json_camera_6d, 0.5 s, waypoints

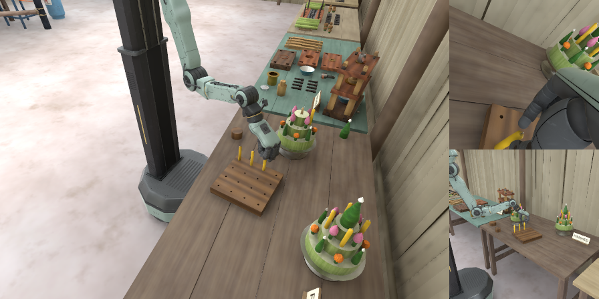R 172 27 1076, -3 75 66, 63 53 -57, 9, tips 19 36 148, 21 76 150, 8 52 89, -13 49 80. Base. Camera 847, 2 -75 -66
{"arm": {"position": [0.172, 0.027, 1.076], "rotation": [0.775, -0.403, 0.487, 0.632, 0.525, -0.570], "gripper": 0.009, "thumb": [0.019, 0.036, 0.148], "index": [0.021, 0.076, 0.150], "middle": [0.008, 0.052, 0.089], "ring": [-0.013, 0.049, 0.080]}, "base": [0.000, 0.000, 0.000]}

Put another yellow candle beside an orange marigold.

{"arm": {"position": [0.171, 0.031, 1.080], "rotation": [0.775, -0.403, 0.487, 0.631, 0.524, -0.572], "gripper": 0.000, "thumb": [0.020, 0.044, 0.149], "index": [0.022, 0.065, 0.150], "middle": [0.008, 0.052, 0.089], "ring": [-0.013, 0.048, 0.079]}, "base": [0.000, 0.000, 0.000]}
